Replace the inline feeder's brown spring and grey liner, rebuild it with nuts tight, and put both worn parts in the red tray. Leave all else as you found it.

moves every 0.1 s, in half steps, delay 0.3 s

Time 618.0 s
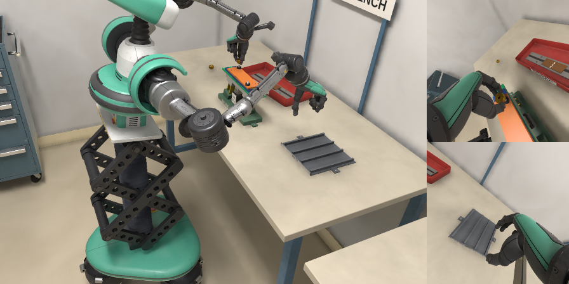C536 R582668534500600500591500541065t515506625i524586626m506587625r490540566l479539559e501646468 L533672641500600500531500405020t515471624i523436626m507436625r490457556l478458550e471610662

L499506503
L499506503
L500508500
L500508500
L500508500
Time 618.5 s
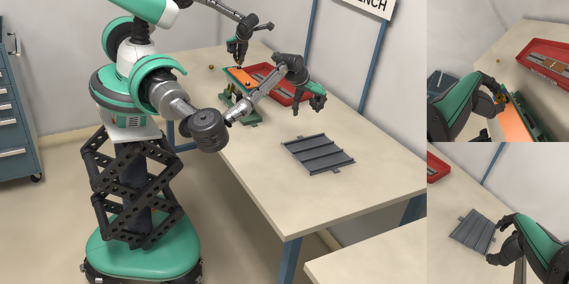C536 R582668534500600500591500541065t515506625i524586626m506587625r490540566l479539559e501646468 L532672642500600500531500405020t515471624i523436626m507436625r490457556l478458550e470610662

L498508501
L498508501
L498506501
L498498501
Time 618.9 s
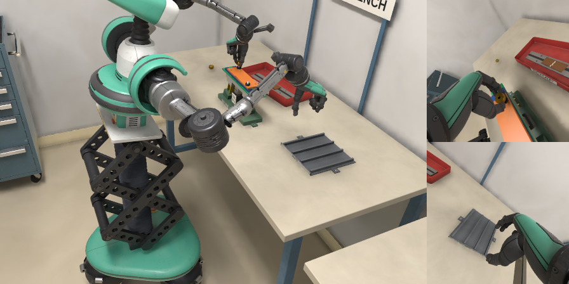C536 R582668534500600500591500541065t515506625i524586626m506587625r490540566l479539559e501646468 L532674642500600500531500405020t515471624i523436626m507436625r490457556l478458550e471611662

hold
hold
hold
hold
